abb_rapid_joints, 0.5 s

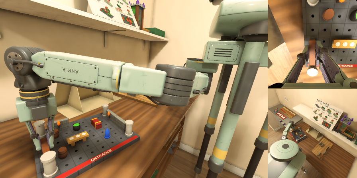R joints -84 97 88 67 84 95 39, 630 489 75, 0 0 -100, -38 -92 0, 16. Torso joints 618. Base. Camera 254 662 355, 41 -87 -28, -90 -44 6
MoveAbsJ [-84.2,97.4,87.6,67.0,84.2,94.9,39.3], vmax, fine, tool0;
g_MoveTo 16.1;
Set_torso [618.3];
Set_base [0.0,0.0,0.0];

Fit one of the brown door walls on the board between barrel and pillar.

MoveAbsJ [-84.6,96.7,88.1,67.8,84.7,93.9,38.9], vmax, fine, tool0;
g_MoveTo 26.3;
Set_base [0.0,-0.2,0.0];
